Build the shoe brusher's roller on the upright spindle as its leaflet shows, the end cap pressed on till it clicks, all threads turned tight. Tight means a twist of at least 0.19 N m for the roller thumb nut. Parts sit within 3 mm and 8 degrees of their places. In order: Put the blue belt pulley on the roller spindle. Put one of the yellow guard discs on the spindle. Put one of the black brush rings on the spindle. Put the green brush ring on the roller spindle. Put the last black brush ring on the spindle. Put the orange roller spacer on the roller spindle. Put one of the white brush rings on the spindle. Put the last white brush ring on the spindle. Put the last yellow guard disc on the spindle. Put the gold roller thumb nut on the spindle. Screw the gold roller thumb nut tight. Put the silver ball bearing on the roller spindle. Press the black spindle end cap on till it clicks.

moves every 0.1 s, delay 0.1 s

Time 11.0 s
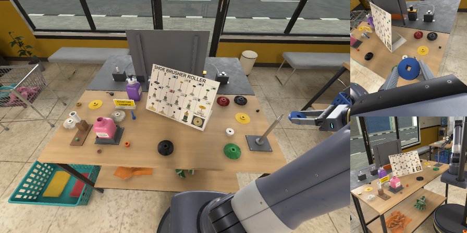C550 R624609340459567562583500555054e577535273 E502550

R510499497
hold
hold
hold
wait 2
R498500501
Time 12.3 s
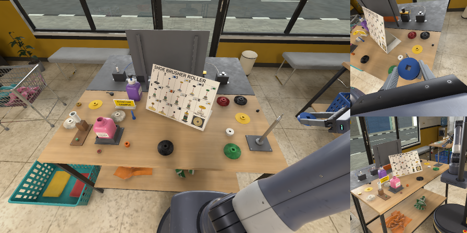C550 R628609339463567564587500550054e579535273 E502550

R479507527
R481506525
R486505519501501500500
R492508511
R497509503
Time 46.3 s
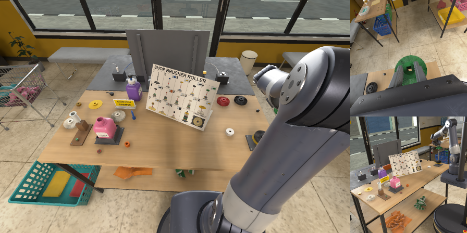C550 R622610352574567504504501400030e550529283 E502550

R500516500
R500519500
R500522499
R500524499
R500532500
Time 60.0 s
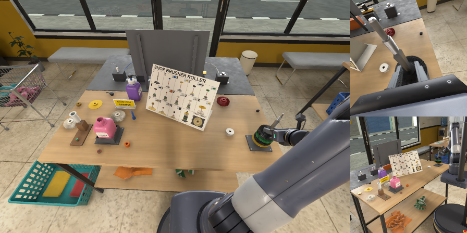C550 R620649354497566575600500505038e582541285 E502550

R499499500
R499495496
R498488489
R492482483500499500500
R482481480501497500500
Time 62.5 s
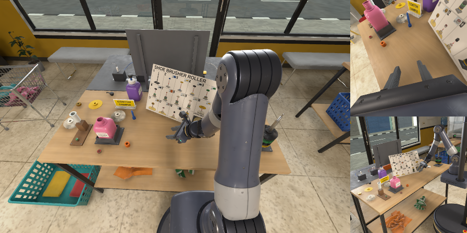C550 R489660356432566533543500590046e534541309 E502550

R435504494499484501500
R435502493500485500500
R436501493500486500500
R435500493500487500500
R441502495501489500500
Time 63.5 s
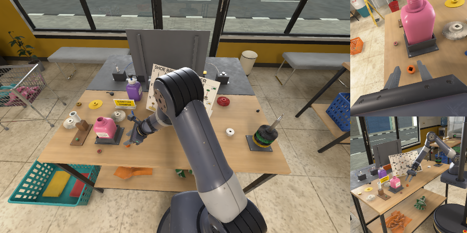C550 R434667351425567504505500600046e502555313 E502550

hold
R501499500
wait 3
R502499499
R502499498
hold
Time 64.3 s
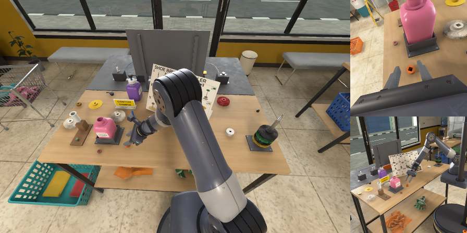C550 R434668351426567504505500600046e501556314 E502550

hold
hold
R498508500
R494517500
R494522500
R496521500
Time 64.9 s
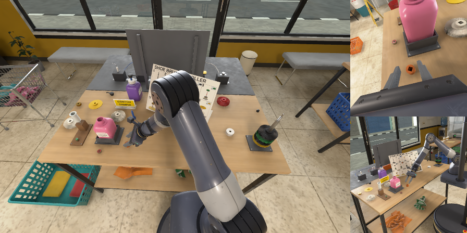C550 R433671351426567504505500600046e499559315 E502550

R499515499
R500508499
hold
hold
R501499499500500500471
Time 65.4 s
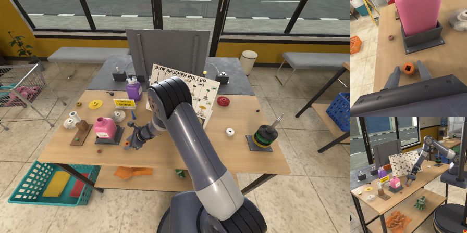C550 R432679351426567504505500600046e497564318 E502550

hold
hold
hold
hold
hold
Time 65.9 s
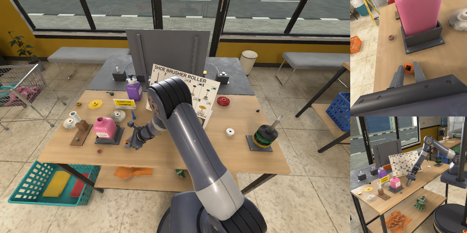C550 R432679351426567504505500600027e497564318 E502550

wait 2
R502488500
R505477502
R515469505500502501500
R528467508500504502500
R542468511500506502500
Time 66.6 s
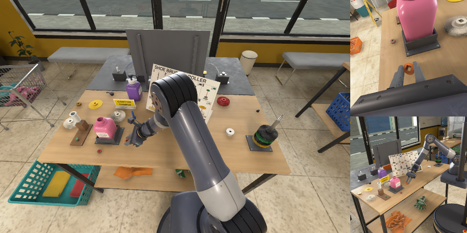C550 R434671353425566504506500600026e501558315 E502550

R552473513501507502500
R558477513501508502500
R561479512501508502500
R560481510501509502500
R560481508501509502500
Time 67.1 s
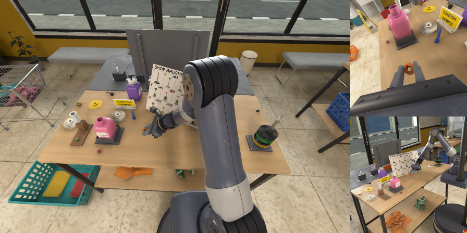C550 R462656359424563516519499598026e520546311 E502550

R561480505501510501500
R561480502502510501500
R562479498502511501500
R561480496501511501500
R561480493501511501500
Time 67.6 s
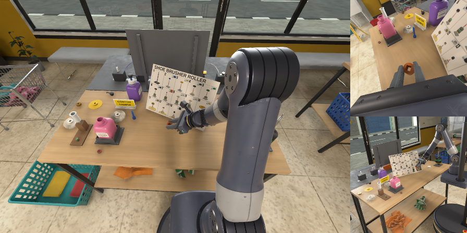C550 R495646361427560532538497593026e538537302 E502550

R561480491501511501500
R560480489501512500500
R560480488501512500500
R561480487501512500500
R561481487500512500500
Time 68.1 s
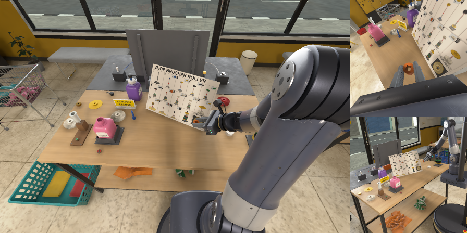C550 R528635356435558548557496582026e550530285 E502550

R561481488500512500500
R562481490500512500500
R562481492499511499500
R562481494498510499500
R562481495498509499500
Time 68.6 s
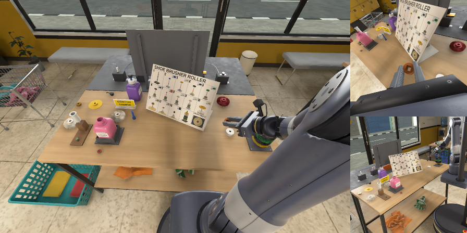C550 R561625349447558561573496568026e554527273 E502550

R564482496498508499500
R563483496498508499500
R563483495497508499500
R563482493497507499500
R563483492497507499500
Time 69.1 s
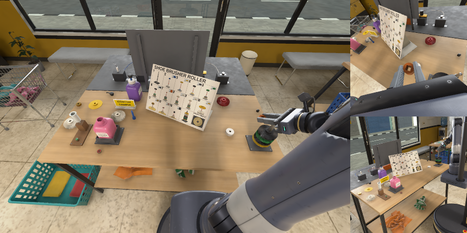C550 R594615345457562566583497556026e562529271 E502550

R559486491497507499500
R552488491496506499500
R538491493497504499500
R525494496498503499500
R511497499
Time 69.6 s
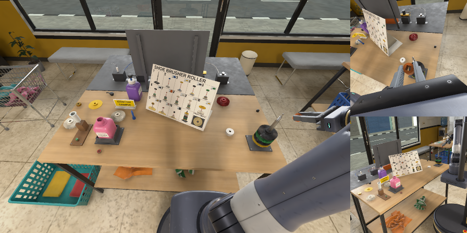C550 R623608340465567566588500547026e573533272 E502550

hold
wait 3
R499500500
R498500501
hold
hold
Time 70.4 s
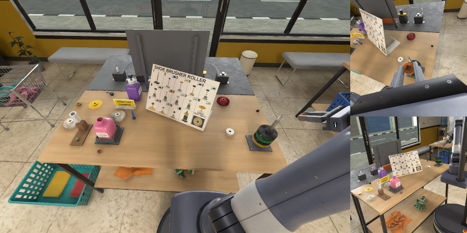C550 R626607340466567566589499546026e574533272 E502550

hold
R496502506
R492505514
R489507522
R487508525
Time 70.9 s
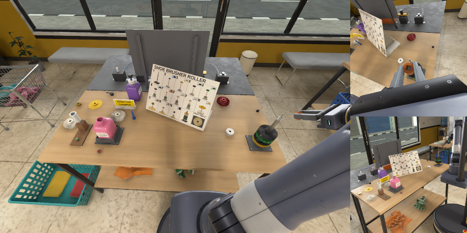C550 R623609344466567566589499546026e574533273 E502550

R487508522
R490506518
R495507510
R498509503
R499512499
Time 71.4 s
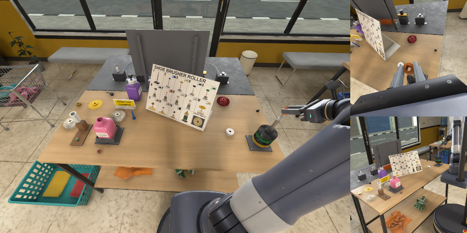C550 R619613354466567566589499546026e574534277 E502550

R500514499
R500517499
R500519499
R500520500
R500523500
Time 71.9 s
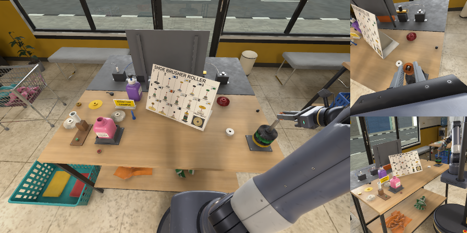C550 R619622354466567566589499546026e577536279 E502550

R499530500
R499537499
R500539499
R500538499
R500526500
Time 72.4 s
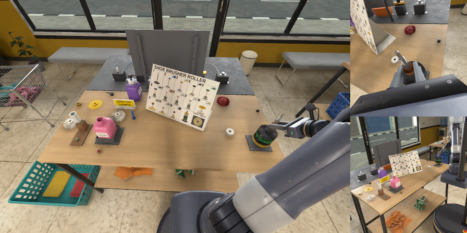C550 R619640354466567566589500546026e585542284 E502550

R499514500
hold
R499501499
hold
hold
R500500500500500500516
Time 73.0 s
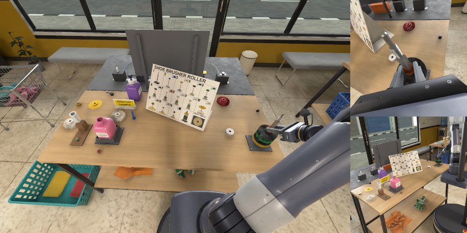C550 R619646354467567566589499546026e589545286 E502550

hold
hold
hold
R500498499
R504490494501500500500
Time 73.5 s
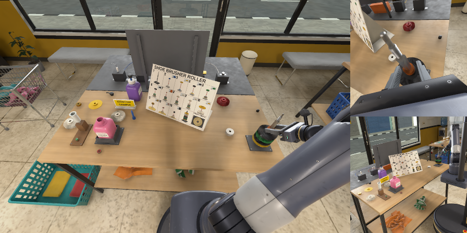C550 R619646354466567566589499546042e589545286 E502550

R510481488501500500510
R515468481501501500500
R518457476501501500500
R514451477501503499500
R508450484501505498500
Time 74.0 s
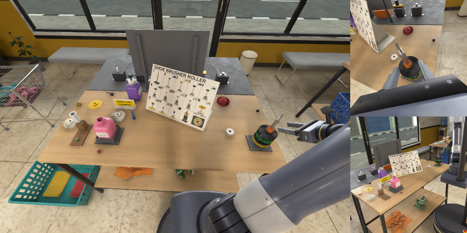C550 R626631345468566568590498544052e585541279 E502550

R499455498501507498500
R491462513502510499500
R481467530503514499500
R472473541505516500500
R465478547506518503500
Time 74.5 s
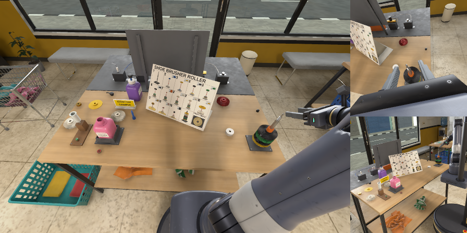C550 R622609351483564575596494526052e569531272 E502550

R460485547506521506500
R456492542506523508500
R454498536506524510500
R456504526505525511500
R457510518504526512500
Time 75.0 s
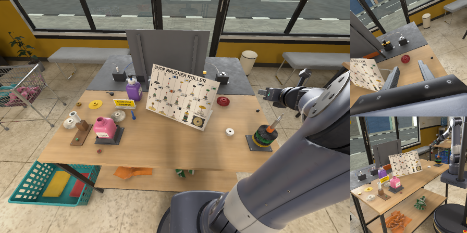C550 R600604374508555583599508485052e551526270 E502550

R460514508503526512500
R463516502502526512500
R466517495501526510500
R469518490499525508500
R471519487498525507500
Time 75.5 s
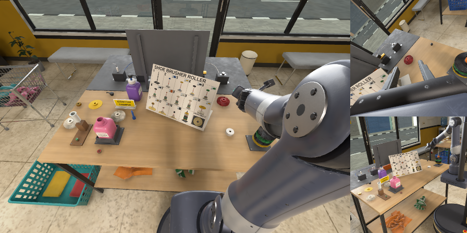C550 R579612376536556575576528442052e543526269 E502550

R471519485497525505500
R467517484496526503500
R464515484495525502500
R457515483493523500500
R449514482490522499500
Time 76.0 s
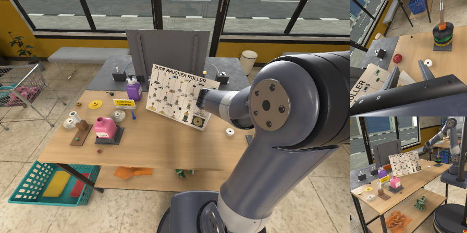C550 R560621368561563548539528412052e536527277 E502550

R444513481489520499500
R442512480488517498500
R445510481488513498500
R449509483489511499500
R463506487492507500500
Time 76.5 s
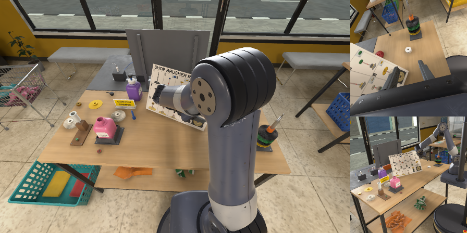C550 R530628357573567513510508401052e520534292 E502550

R477504492494504500500
R490502497
hold
hold
R502499500
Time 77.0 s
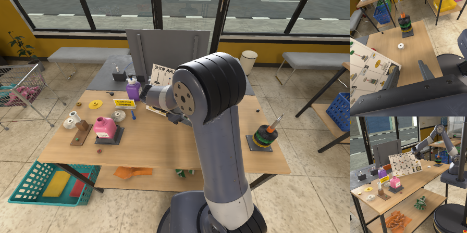C550 R521629354574568504504501400052e513538296 E502550

hold
hold
R502499499
R503499499
hold
hold
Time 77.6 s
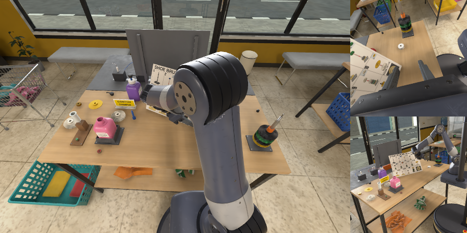C550 R521629354573568504504501400052e514538296 E502550

R501500499
hold
B500502501
B500508501
B500518500
B500530499
B500540499
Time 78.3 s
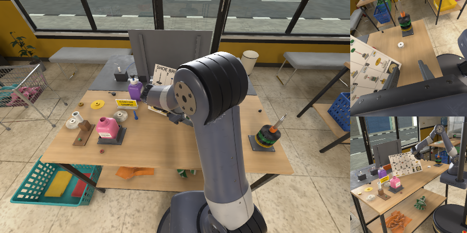C550 R521629354573568504504501400052e515538296 E502550

B500548500
B500555500
B500560499
B500565499
B500567499
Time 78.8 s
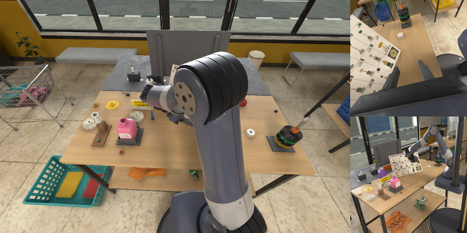C550 R521629354573568504504501400052e517538296 E502550

B500567499
B500565500
B500560500
B500555499
B500547499
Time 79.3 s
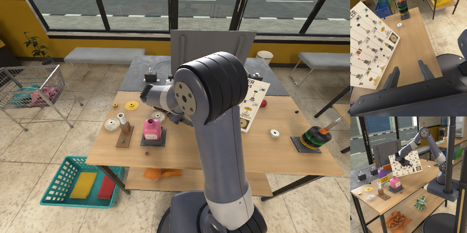C550 R521629354573568504504501400052e517538296 E502550

B500539500
B500528500
B500517500
B500507500
hold
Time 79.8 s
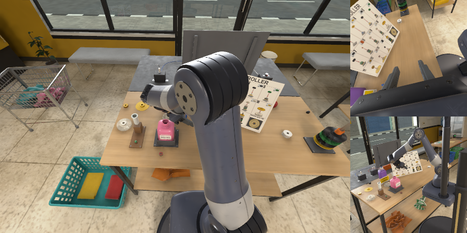C550 R522629354573568504504501400052e515537296 E502550

hold
hold
R499500501
R495501508
R489503518
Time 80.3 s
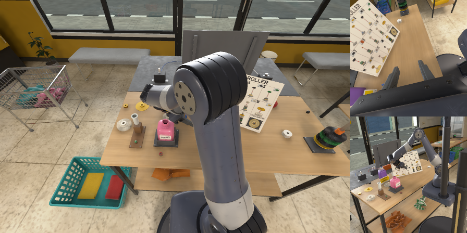C550 R521629355573568504504501400052e514538296 E502550

R481507531
R474511541
R470517547
R468521549501499499500
R469524547
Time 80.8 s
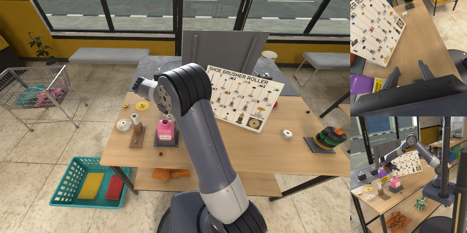C550 R508635375574568503504501400052e505550310 E502550

R469529545
R472534540
R476537534
R482540525500500501500
R488542516
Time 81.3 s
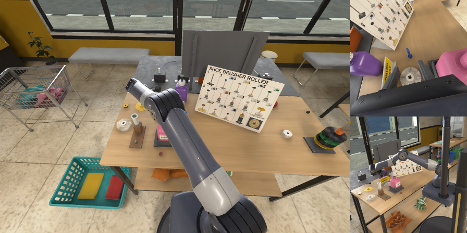C550 R493653397574567504504501400052e493581327 E502550

R494535508
R499523502
R501510500
R501503499
hold
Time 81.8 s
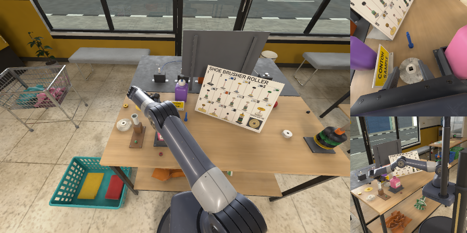C550 R491667400574568504504501400052e490598331 E502550

hold
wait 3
R501498498
hold
R500499499
hold
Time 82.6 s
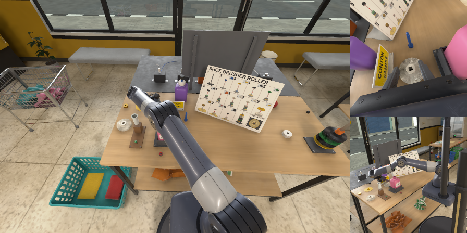C550 R490666400574568504504501400052e490597331 E502550

hold
R505506499
R508513499
R508518499
R506518499
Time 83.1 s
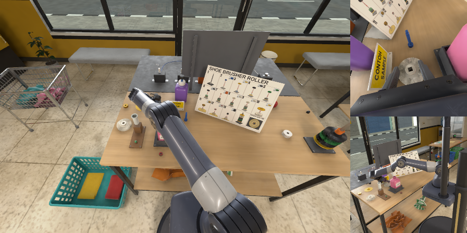C550 R492670400574568504504501400052e491598332 E502550

R504513499
R502507500
hold
R501500499
R501499499500500500469
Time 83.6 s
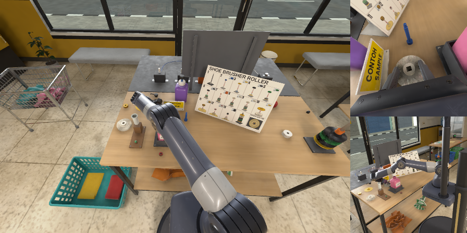C550 R493676400574568504504501400052e491601332 E502550

hold
hold
hold
hold
hold
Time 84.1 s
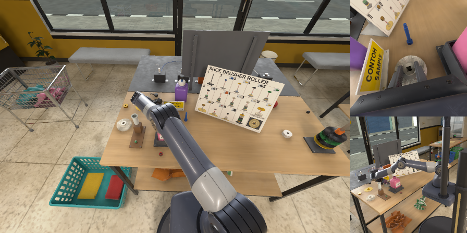C550 R493676400574568504504501400031e491602332 E502550

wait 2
R502488499
R505475500
R515461503500500501500
R528454505500501502500
R540453505500501502500
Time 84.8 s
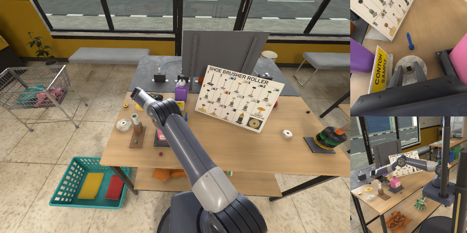C550 R496667401573568504505501400030e493593332 E502550

R549457505499501502500
R554463505499502502500
R557468504500502503500
R560473503500502503500
R563475501500502502500
